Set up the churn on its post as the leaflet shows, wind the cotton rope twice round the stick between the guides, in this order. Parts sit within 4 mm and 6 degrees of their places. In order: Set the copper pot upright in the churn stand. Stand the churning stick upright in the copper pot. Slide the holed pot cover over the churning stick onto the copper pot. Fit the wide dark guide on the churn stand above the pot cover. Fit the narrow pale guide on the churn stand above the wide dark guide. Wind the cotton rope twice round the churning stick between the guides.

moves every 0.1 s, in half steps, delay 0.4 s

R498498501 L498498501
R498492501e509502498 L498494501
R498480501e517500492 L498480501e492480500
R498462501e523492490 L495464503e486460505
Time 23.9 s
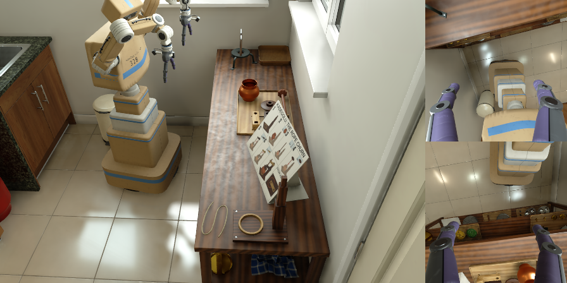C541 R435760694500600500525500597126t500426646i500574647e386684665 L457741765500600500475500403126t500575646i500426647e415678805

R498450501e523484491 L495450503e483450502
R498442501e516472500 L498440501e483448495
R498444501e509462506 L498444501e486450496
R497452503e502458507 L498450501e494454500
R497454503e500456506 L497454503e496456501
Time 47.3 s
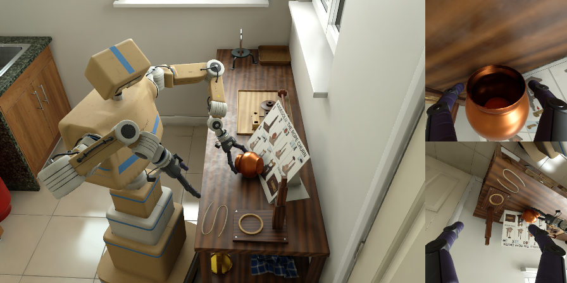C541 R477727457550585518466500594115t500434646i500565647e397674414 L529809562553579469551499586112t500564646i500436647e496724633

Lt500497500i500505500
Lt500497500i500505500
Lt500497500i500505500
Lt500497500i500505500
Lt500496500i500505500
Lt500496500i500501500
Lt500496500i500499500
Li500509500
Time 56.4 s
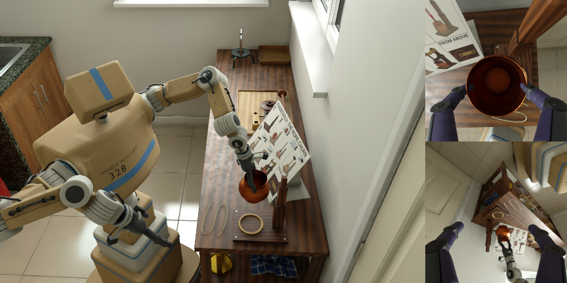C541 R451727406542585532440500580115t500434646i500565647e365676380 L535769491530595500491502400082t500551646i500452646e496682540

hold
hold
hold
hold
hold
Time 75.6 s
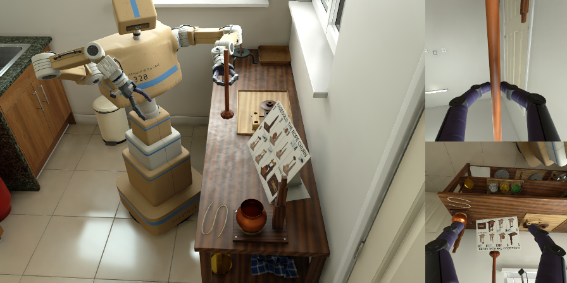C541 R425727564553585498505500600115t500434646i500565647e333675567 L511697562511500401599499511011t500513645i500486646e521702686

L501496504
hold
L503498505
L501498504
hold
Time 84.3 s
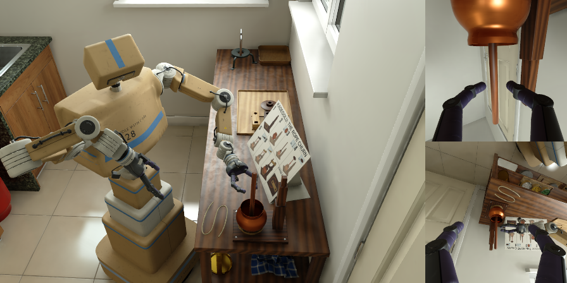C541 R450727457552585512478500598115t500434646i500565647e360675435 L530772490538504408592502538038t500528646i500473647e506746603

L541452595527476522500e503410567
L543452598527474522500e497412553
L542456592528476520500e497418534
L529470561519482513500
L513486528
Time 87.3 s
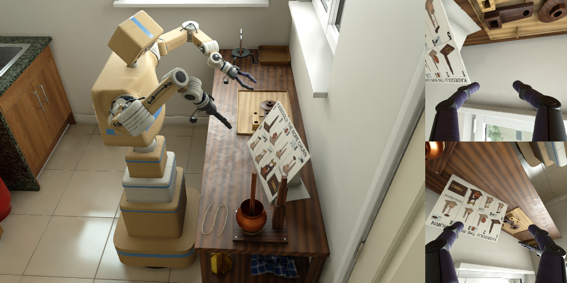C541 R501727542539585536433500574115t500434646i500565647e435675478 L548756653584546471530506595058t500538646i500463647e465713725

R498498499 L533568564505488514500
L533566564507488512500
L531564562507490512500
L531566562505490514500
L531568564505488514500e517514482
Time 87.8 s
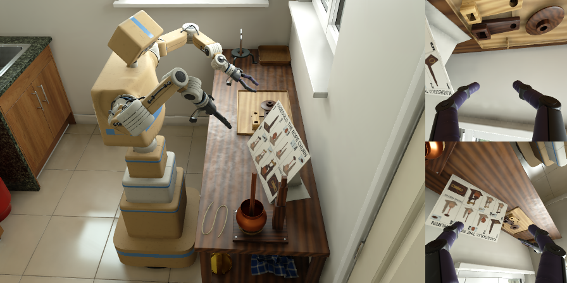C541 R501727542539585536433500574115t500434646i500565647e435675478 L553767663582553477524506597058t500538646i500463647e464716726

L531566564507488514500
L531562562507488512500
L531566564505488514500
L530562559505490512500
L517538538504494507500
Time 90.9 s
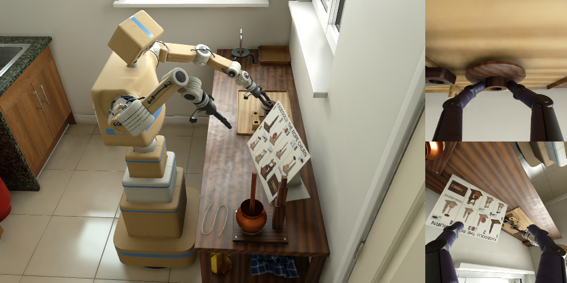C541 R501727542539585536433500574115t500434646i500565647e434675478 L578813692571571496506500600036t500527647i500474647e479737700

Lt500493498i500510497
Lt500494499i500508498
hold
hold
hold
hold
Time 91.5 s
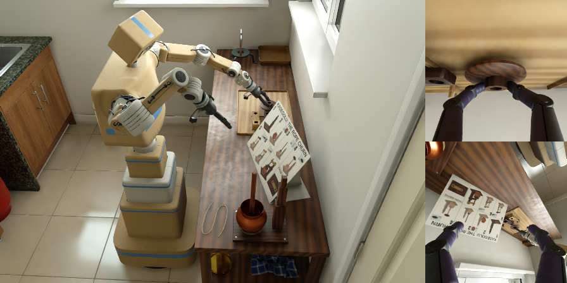C541 R501727542539585536433500574115t500434646i500565647e434675478 L578813692570571496506500600033t500525646i500476646e479737700

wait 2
L494466500
L494434498
L495408488500506500500t500493498i500509498
L492402475500510500500t500491498i500511497e502440525
L490396466500514500500t500490497i500513496e498436522
L490394460500516500500t500489496i500516495e498436514
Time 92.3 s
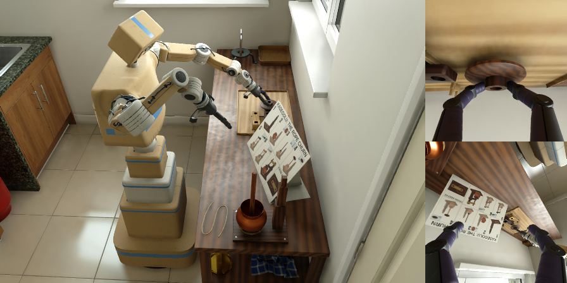C541 R501727542539585536433500574115t500434646i500565647e434675478 L578809692571571496506500600033t500525646i500476646e478735702

L490392458500518500500t500488496i500518494
L490392458499518502500t500487496i500520494
L489394456499518502500
L488394451500518500500
L487398445500518500500
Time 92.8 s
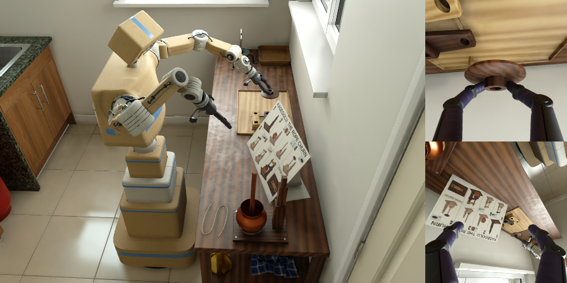C541 R501727542539585536433500574115t500434646i500565647e434675478 L577785685570570489516500599032t500524646i500476646e477720710

L486404436499520502500
L484410428499520502500
L481418421500518500500
L481428414500518500500
L480436410500518500500e513460452
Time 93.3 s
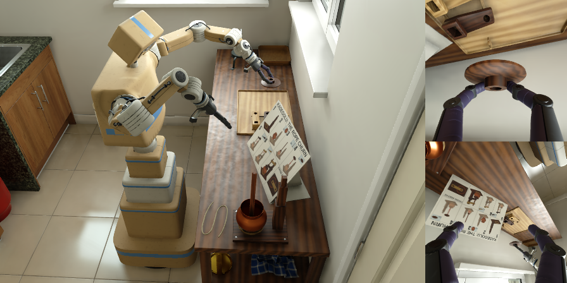C541 R501727542539585536433500574115t500434646i500565647e434675478 L574759672568570478531500595032t500524646i500476647e476706710

L480442404500518500500e512462447
L478448403500518500500
L478452401500518500500
L479450399500518500500
L479452399500518500500
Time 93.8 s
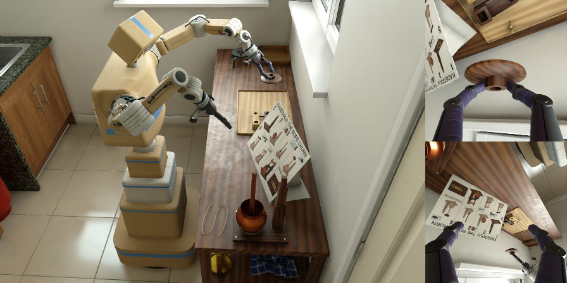C541 R501727542539585536433500574115t500434646i500565647e434675478 L570741651563571468546500589032t500524646i500476647e478696702

L478454410498518499500
L484472444
L491486479
L498496501500500500500
hold
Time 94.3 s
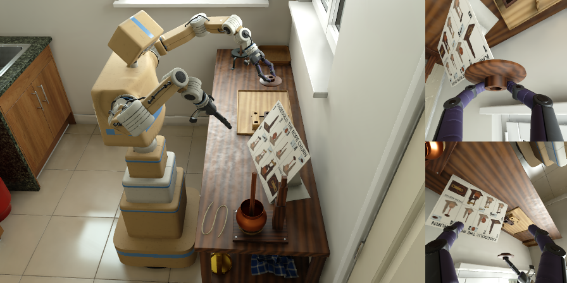C541 R501727542539585536433500574115t500434646i500565647e434675478 L566729625557571458559499581032t500524646i500476647e481688687

hold
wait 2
L497498503
hold
L499498504
L497498503
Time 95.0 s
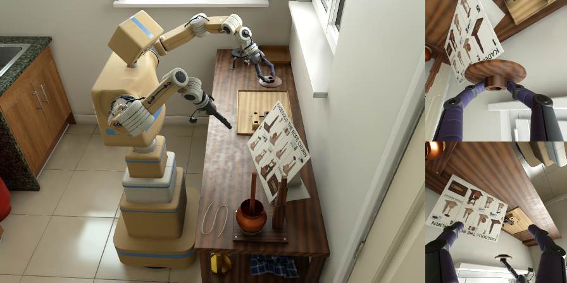C541 R501727542539585536433500574115t500434646i500565647e434675478 L564727620556571456562500579032t500524646i500476647e481686681

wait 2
B500498497
B500490488
B500478473
B499466458
B498456445
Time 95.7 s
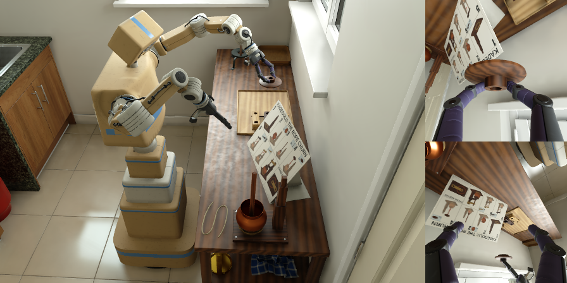C541 R501727542539585536433500574115t500434646i500565647e434675478 L565727620556571456562500579032t500524646i500476647e481686682

B498448435
B497442427
B497439424
B497438422
B497439423
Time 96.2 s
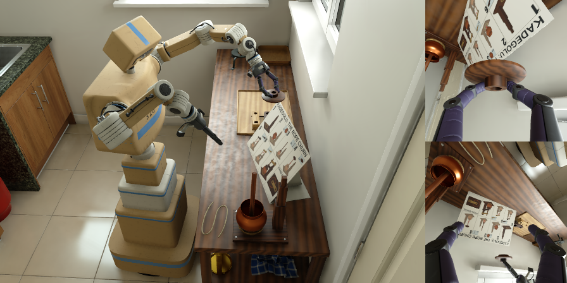C541 R490727514543585530443500582115t500434646i500565647e419675462 L564727583549571449572500569032t500524646i500476647e488686660

B497444430
B498451440
B499461452
B499472464
B499485480
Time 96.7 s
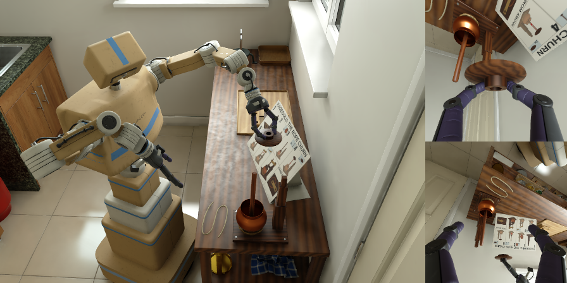C541 R458727464550585518467499594115t500434646i500565647e377675434 L548727511534571438588500548032t500524646i500476647e495686606

hold
hold
hold
hold
hold
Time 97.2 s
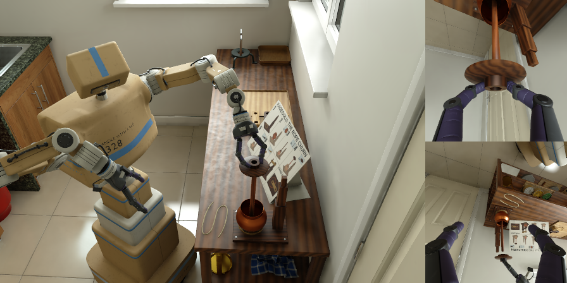C541 R438727443552585511480499598115t500434646i500565647e349675423 L532727478526571434593500536032t500524646i500476647e493686575

hold
hold
hold
L503506505499498502500
L505514503499496504500
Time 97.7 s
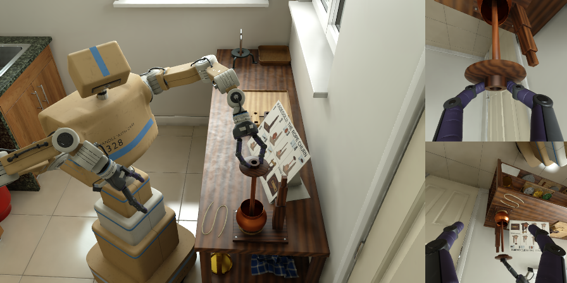C541 R438727443552585511479500598115t500434646i500565647e348675422 L533727478526571434593500536032t500524646i500476647e492686574

L503512503
hold
hold
hold
hold
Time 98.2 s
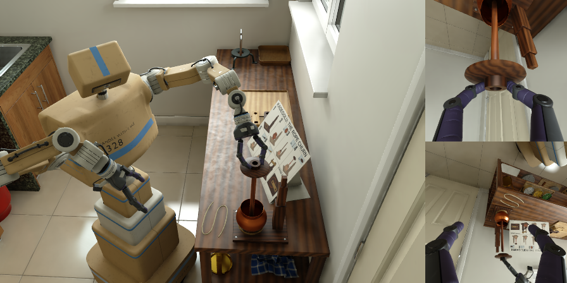C541 R438727444552585511479500598115t500434646i500565647e349675422 L534729478526571434593501538032t500524646i500476647e493687574

hold
L496498501
hold
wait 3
L499498504500498500500
L499510504
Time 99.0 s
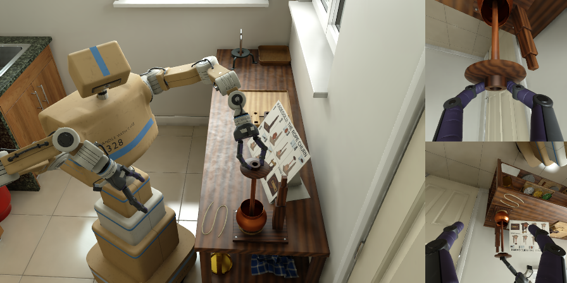C541 R438727444552585511479500598115t500434646i500565647e349675422 L533729478526571434593502538032t500524646i500476647e493688574

L497526503
L499534504
L499538504
L499550504
L497566503
L497580503
L499588504
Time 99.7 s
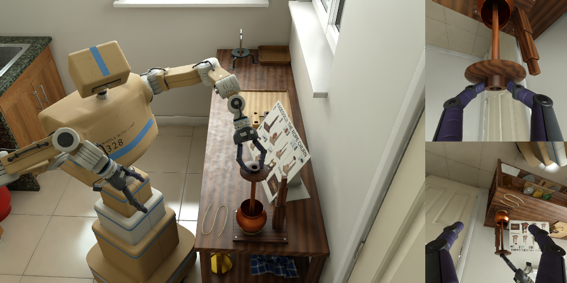C541 R438727444552585511479500598115t500434646i500565647e349675422 L533734478526571435592502539032t500524646i500476647e494690574

L499590504
L497592503
L499588504498500499500
L499590504e502552499
L499582504
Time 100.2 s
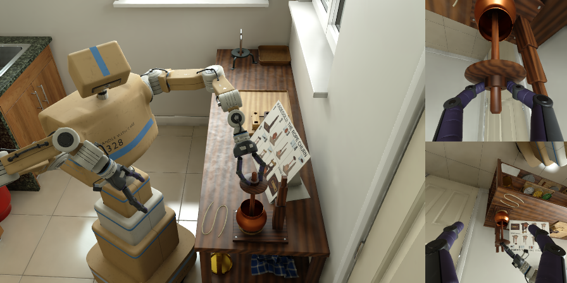C541 R438727444552585511479500598115t500434646i500565647e349675422 L534752478526571435592502539032t500524646i500476647e498701576

L497574503
L497556503
L497540503
L499518504
L499506504
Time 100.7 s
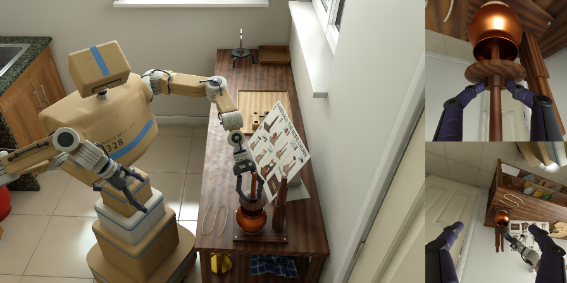C541 R438727444552585511479500598115t500434646i500565647e349675422 L534775478526571435592502539032t500524646i500476647e500714577

hold
hold
Rt500506500i500494500 L498496501t500490497i500515495
Rt500512500i500488500 L498494501t500497499i500505499
Ri500488500 L498492501t500501500i500499500
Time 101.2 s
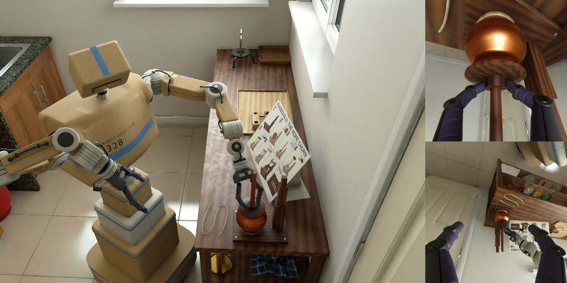C541 R438727444552585511479500598115t500434646i500565647e349675422 L534785478526571434592502539032t500524646i500476647e499720576

R502504501500502500500t500507500i500488500 L499490502t500503500i500497500
R519532492499518496500t500504500i500488500 L499490504t500505500i500495500
R536564482498534493500t500504500i500495500 L499490504t500513500i500487500
R547582477496544491500t500506500i500495500 L499490504t500510500i500489500
R550584476496546491500t500508500i500497500 L498488508t500504500i500495500
R548584475496546491500t500503500i500489499e578514502 L488484530t500502500i500497500
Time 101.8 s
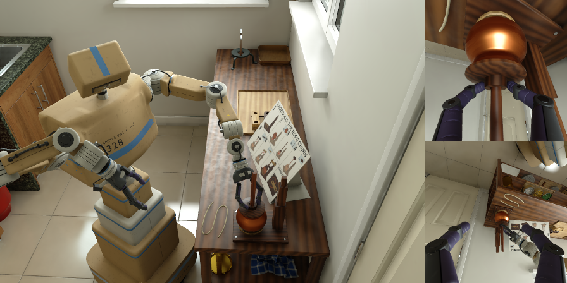C541 R438727443552585511480500598090t500446646i500552647e349675422 L533784478526571434592502539036t500526646i500474647e499720576

R548584475497544489500i500498500e585518506 L478476554t500506500i500494500
R547584477495544488500t500501500 L469466571502506501500t500518500i500482500
R545578479496542491500t500503500 L467454572504512501500t500524500i500473499
R530552487498530493500 L462440573506522502500i500478499
L457424571508530500500t500513500
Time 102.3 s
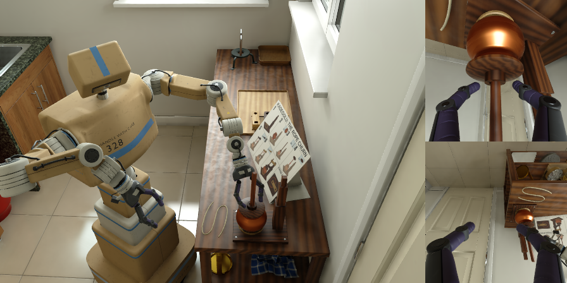C541 R450747436557582490515502599071t500454646i500542646e362679421 L533782480526571434592502539057t500537646i500463647e500718579

R498500499 L452416572511534499500t500507500e495438559
L453416568512534501500
L455414569512534501500t500501500
L457414569512534501500t500499500
L455414569512536501500
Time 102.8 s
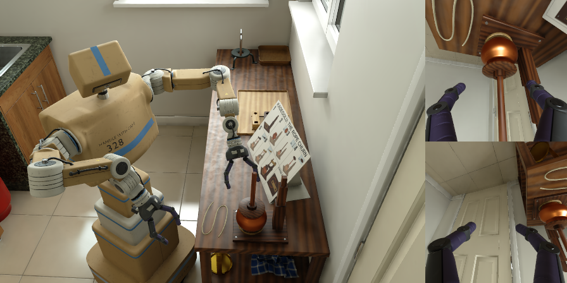C541 R459762432556578472542502591069t500456646i500542646e380684423 L524770498518573434596500526111t500563646i500436647e503710598

L456416567512536501500
L453414568512536501500
L454414567512534501500
L454416567512534501500e472442511
L455418563512534501500e467434508
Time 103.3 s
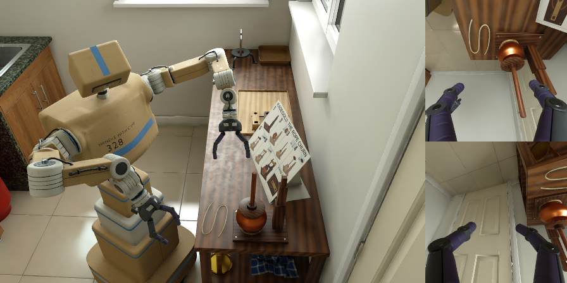C541 R459762432557578472542502591069t500457646i500542646e380684423 L513749515501578438600498498115t500566646i500435646e500696612

L469446539508522500500e475452500
L486476515
hold
hold
hold
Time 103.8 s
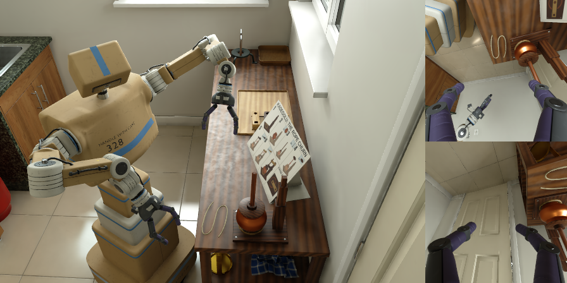C541 R459762432557578472542502591069t500457646i500542646e380684423 L502729532484584448595499469115t500566646i500435646e493683619

hold
hold
L496498499
hold
L496498499
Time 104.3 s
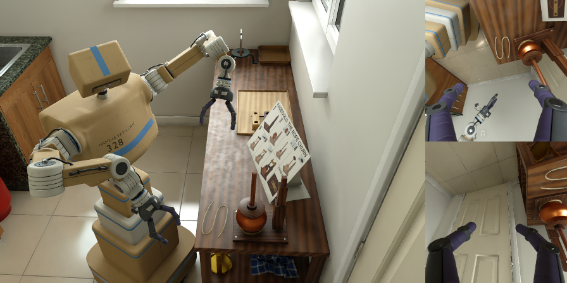C541 R459762432557578472542502591069t500457646i500542646e380684423 L500726534482585450594500466115t500566646i500435646e491681619

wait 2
B500502501
B500507507
B499516515
B499525523
B498534530
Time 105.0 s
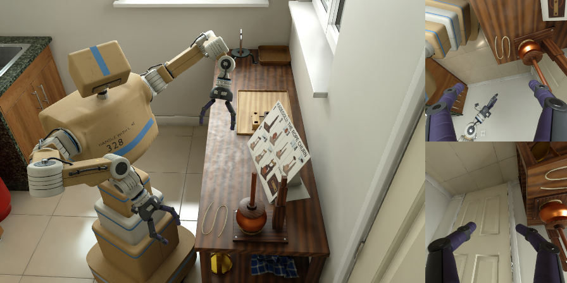C541 R459762432557578472542502591069t500457646i500542646e380684423 L500726534482585450594500466115t500566646i500435646e491681619

B498542537
B497550545
B496556551
B495562557
B495566560
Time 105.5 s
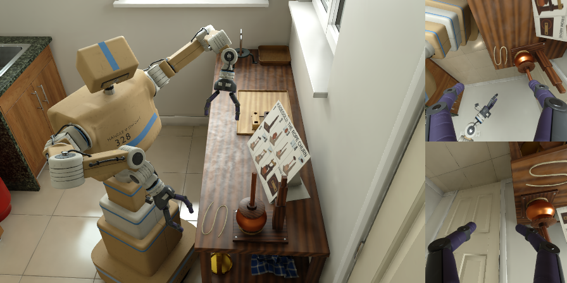C541 R473762447558578476535502594069t500457646i500542646e392684431 L506726552486585449596500473115t500566646i500435646e491681633

B495571564
B494575567
B494575568
B494575569
B494574567
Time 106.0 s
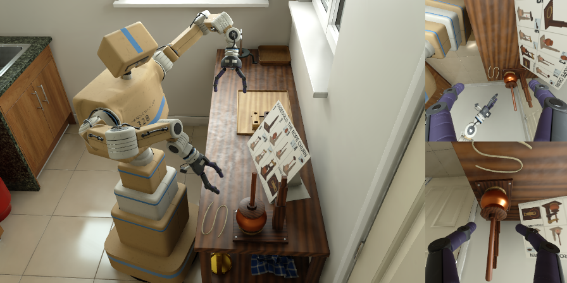C541 R504762493562578488516502599069t500457646i500542646e425684460 L516726602496585447600500492115t500566646i500435646e487681676

B493574566
B494570563
B495565560
B496561555
B496554548
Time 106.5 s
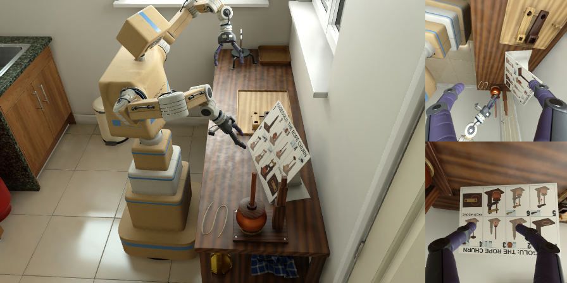C541 R529762557563578503493502600069t500457646i500542646e461684506 L516726666508585447599500515115t500566646i500435646e469681731

B497546542
B497540537
B498531528
B499522519
B500512511
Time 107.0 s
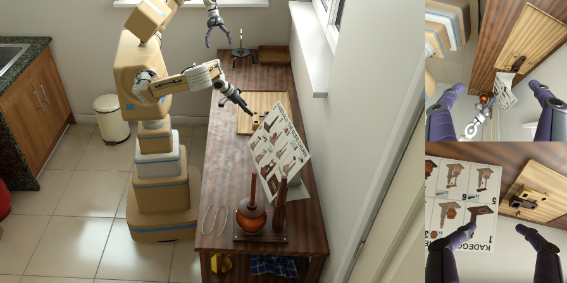C541 R538762612561578515474502596069t500457646i500542646e482684550 L504726717518585450594500534115t500566646i500435646e445681773

hold
hold
hold
hold
hold
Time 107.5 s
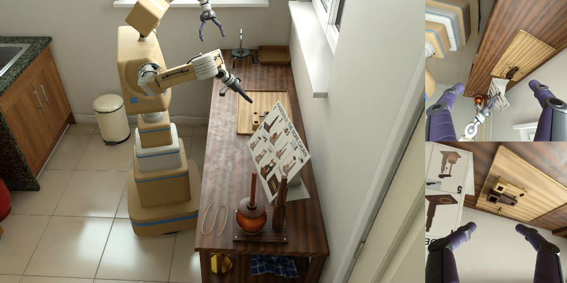C541 R539762635560578520466502594069t500457646i500542646e488684572 L496726736522585452591500542115t500566646i500435646e431681790

hold
hold
R531488508501520496500
R563484520504538493500
R583498532504540491500
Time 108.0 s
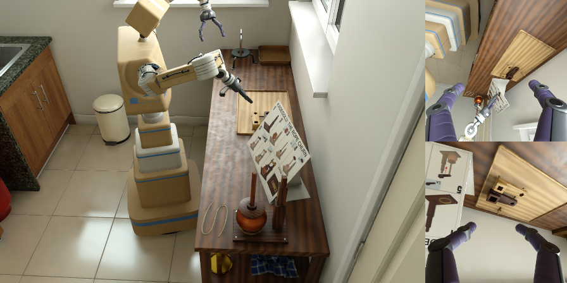C541 R539762634560578520466502594069t500457646i500542646e488684572 L496726736522585452591500541115t500566646i500435646e431681790

R583526532502532492500
R567562521502526492500e529552578
R542590513503520495500e528568565
R519604505503514495500e523574545
R510612503501512496500
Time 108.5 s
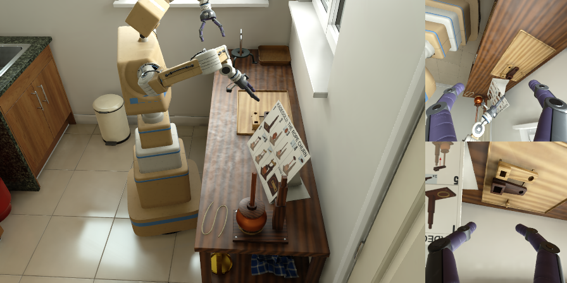C541 R552762638566575507487501599069t500457646i500542646e492685584 L496726736522585452591500541115t500566646i500435646e431681790

R506614502501510496500
R503602503501510496500e512596526
R500566500
R497528497
hold
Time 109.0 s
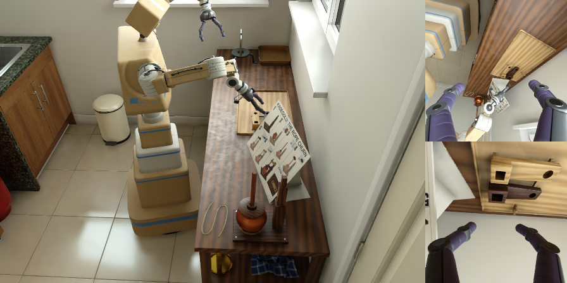C541 R561786641568573498503500600069t500457646i500542646e498701599 L496726736522585452591500541115t500566646i500435646e431681790

hold
R511522497501500498500
R524544496
R530552497 L499498498
R528544497502500499500e496552509
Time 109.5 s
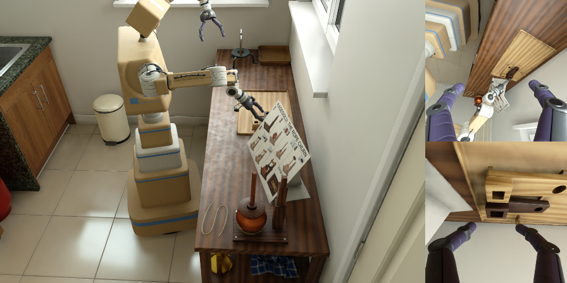C541 R561798641569572495506500600069t500457646i500542646e499713603 L496726736522585452591500541115t500566646i500435646e430681790

R526536496e495546511
R524528496e494536509
R515514498
R504502499
hold
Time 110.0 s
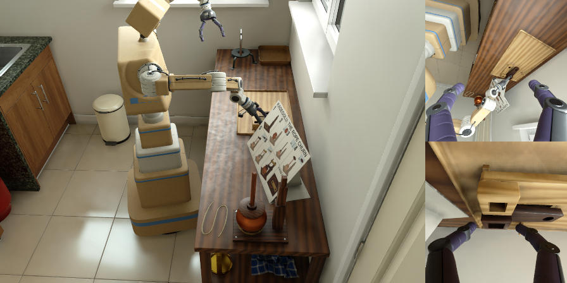C541 R568808641570572495507500600069t500457646i500542646e499722605 L496726736522585452591500541115t500566646i500435646e431681790

Rt500505500i500495500
hold
Rt500505500i500495500
Rt500505500i500495500
Rt500505500i500495500
